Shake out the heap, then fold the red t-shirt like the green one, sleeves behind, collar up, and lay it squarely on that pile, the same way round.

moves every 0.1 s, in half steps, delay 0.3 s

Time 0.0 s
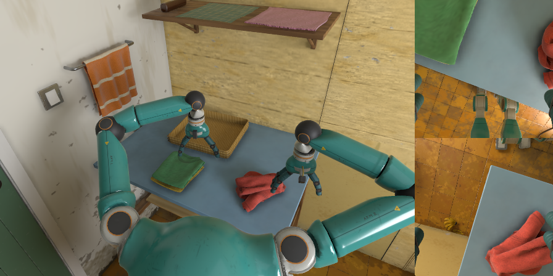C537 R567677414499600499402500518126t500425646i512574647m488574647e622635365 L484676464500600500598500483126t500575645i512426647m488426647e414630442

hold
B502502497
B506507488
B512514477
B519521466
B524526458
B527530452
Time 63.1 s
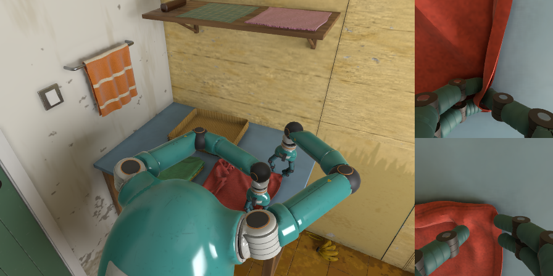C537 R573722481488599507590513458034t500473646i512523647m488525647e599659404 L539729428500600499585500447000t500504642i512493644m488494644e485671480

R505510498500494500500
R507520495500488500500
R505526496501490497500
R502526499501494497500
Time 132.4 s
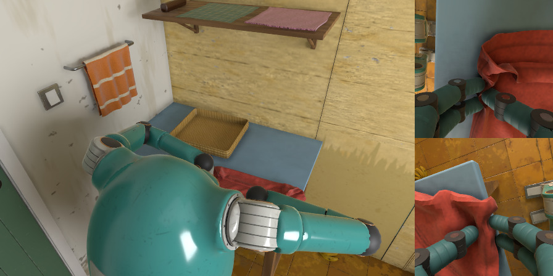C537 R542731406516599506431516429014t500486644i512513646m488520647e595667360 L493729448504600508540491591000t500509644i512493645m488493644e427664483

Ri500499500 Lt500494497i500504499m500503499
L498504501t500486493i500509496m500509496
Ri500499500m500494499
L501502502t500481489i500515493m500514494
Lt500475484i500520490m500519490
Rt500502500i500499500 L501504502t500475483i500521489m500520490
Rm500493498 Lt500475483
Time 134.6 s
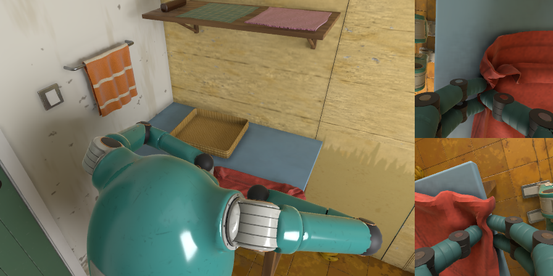C537 R542731405514599504431513429007t500490644i512511646m488517647e595666360 L493730448504600508540491591000t500505642i512495644m488495644e427664483

Rt500504498i500495498m500491497
Rt500505498i500495498m500490497
Rt500505498i500495498m500489497
Rt500506498i500494498
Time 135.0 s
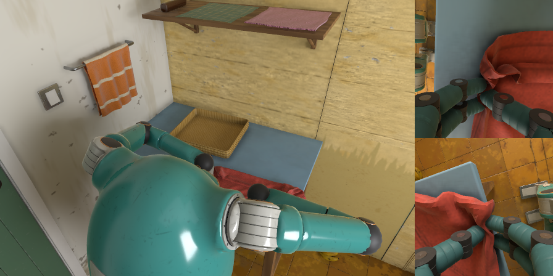C537 R542731405513599503430511429001t500494643i512508645m488515647e595666361 L493730448504600508540491591000t500505642i512495644m488495644e427664483

Rt500506497m500488496
R504500505t500507497i500492497m500487495
Rt500508496i500491497m500486495
Ri500491496
Rt500509496i500490496m500485495
R504498505t500510495i500489495m500484494
R505490507500498500500 L501498502498500501500
R507478510496494502500t500511494i500488495m500483493 L501494502496500502500
R508466514495492502500t500512493i500487494 L502488505495500502500
R507462512493490505500i500486494m500487494 L503484507493500505500
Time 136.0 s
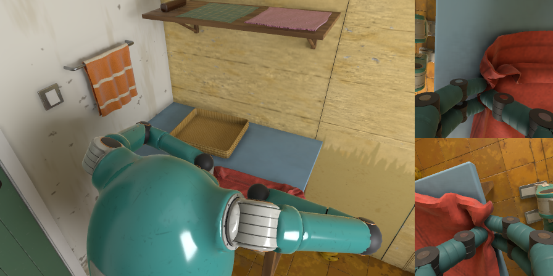C537 R541731405513599502431511429000t500496642i512508645m488514647e595666361 L493729448504600508540491591000t500505642i512495644m488495644e427664483

R508460514492488506500t500511494i500487495 L503482507492500506500
R510462518492488506500t500509496i500489496m500490496 L502482505492500506500
R512464523492488506500 L502484510491500504500
R515466529492488506500 L504484514493500503500
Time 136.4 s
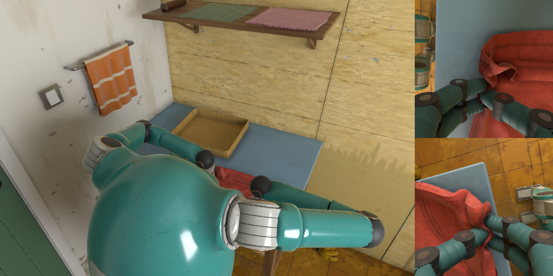C537 R543723408510599499435506424000t500496642i512508646m488509646e597660363 L493727449501600503541497591000t500505642i512495644m488495644e428662484

R514468533493490505500t500510495m500489495 L506486513493500505500
R518470536494490507500i500489495 L507486512493500505500
R519476538494490507500 L506488513493500503500
R519480538493490505500 L506490515493500503500
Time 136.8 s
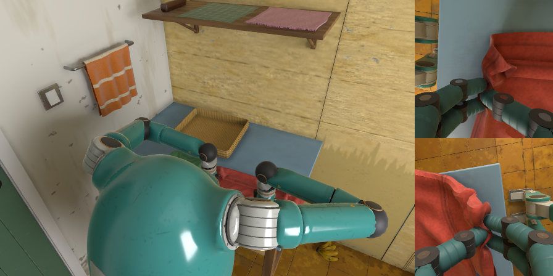C537 R546715413506600494442498418000t500495643i512508646m488509646e598654367 L494723451498600497541503591000t500505642i512495644m488495644e428659485

R518480540493490505500 L506490515493500505500
R520482541494490507500 L506490515493500505500m500519490
R520486541496490506500 L507494516493500503500
R520490541496490506500 L507496516493500503500
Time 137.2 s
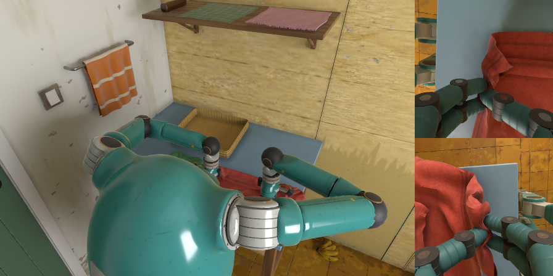C537 R550710422502599489449492414000t500495643i512508646m488509646e598651372 L495720454495600491540510591000t500505642i512495644m488495644e428658486

R521494543496490506500 L507498516493500505500
R522500545496490506500 L506500515493500505500
R524502544494490507500 L506502515493500503500
R521504543494490507500 L507502516495500502500
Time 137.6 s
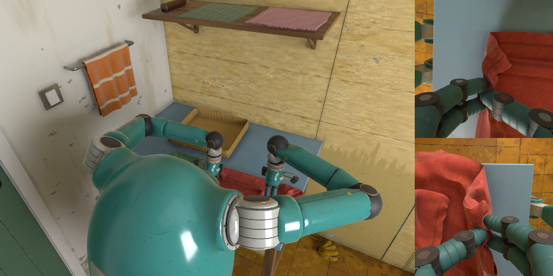C537 R554707431497599485456486411000t500495643i512508646m488509646e596649377 L496719457492599486540516590000t500505642i512495644m488495644e430657486

R521506543496490506500 L507500516493500505500
R520508541496490506500 L507502516493500505500
R520512541494488507500 L506504515493500503500
R520518541494488507500 L506506515493500503500
